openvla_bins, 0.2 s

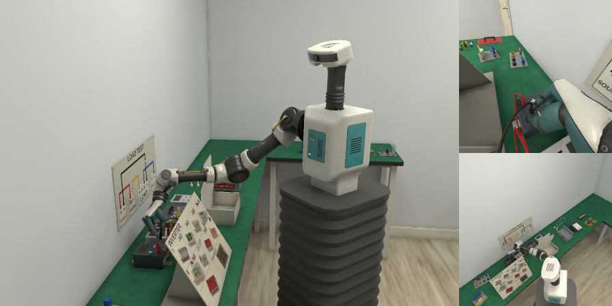R -281 324 1695, 36 92 -16, -77 20 -60, 1, tips 15 35 124, 16 57 126, 7 45 63, -11 43 56, -22 42 51. Base. Camera 920, -1 -96 -30

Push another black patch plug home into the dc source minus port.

130 134 127 128 128 128 0 128 128 128 128 128 128 128 128 128 128 128 128 128 128 128 128 128 128
